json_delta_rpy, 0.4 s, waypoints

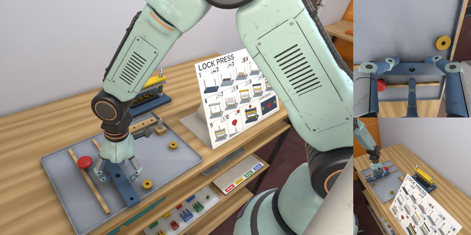R 378 253 39, 0 0 -100, -84 54 0, 62, tips 0 -39 146, 34 20 147, -33 20 146. Base. Camera -29 428 612, 57 -52 -64, -61 -79 9

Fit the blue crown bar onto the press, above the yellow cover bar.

{"arm": {"position": {"x": 0.5, "y": -0.2, "z": -12.7}, "rotation": {"roll": 0.0, "pitch": 0.0, "yaw": 0.1}, "thumb": {"thumb_x": 0.0, "thumb_y": -0.1, "thumb_z": 0.0}, "index": {"index_x": 0.2, "index_y": 0.5, "index_z": -0.1}, "middle": {"middle_x": -0.3, "middle_y": 0.1, "middle_z": 0.0}}, "base": {"forward": -0.1, "left": 0.0, "turn_left": 0.0}}
